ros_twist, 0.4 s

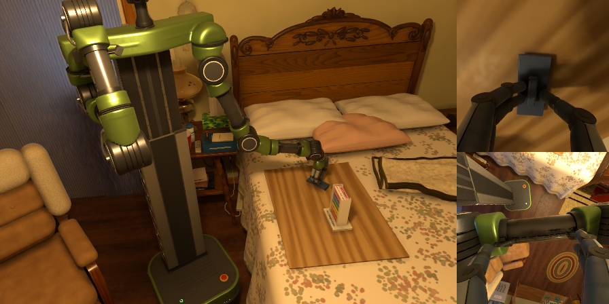R 259 -219 1534, 0 0 -100, 100 0 0, 126, tips 0 -75 146, 12 74 147, -12 74 147. L 240 712 785, 1 -1 -100, -23 97 -1, 21, tips 0 19 144, 12 -19 146, -12 -19 146. Base. Camera 1205 -311 1881, -74 38 -55, 49 87 -7

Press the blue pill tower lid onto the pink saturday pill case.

right_twist: {linear: {x: 0.000, y: 0.000, z: 0.000}, angular: {x: 0.00, y: 0.00, z: 0.00}}
right_gripper: {position: 0.126}
right_thumb: {thumb_x: 0.000, thumb_y: 0.000, thumb_z: 0.000}
right_index: {index_x: 0.000, index_y: 0.000, index_z: 0.000}
right_middle: {middle_x: 0.000, middle_y: 0.000, middle_z: 0.000}
left_twist: {linear: {x: -0.001, y: -0.001, z: -0.005}, angular: {x: 0.00, y: 0.00, z: 0.00}}
left_gripper: {position: 0.015}
left_thumb: {thumb_x: 0.000, thumb_y: -0.014, thumb_z: -0.001}
left_index: {index_x: 0.000, index_y: 0.013, index_z: 0.001}
left_middle: {middle_x: 0.000, middle_y: 0.013, middle_z: 0.001}
cmd_vel: {linear: {x: 0.000, y: 0.000}, angular: {z: 0.000}}
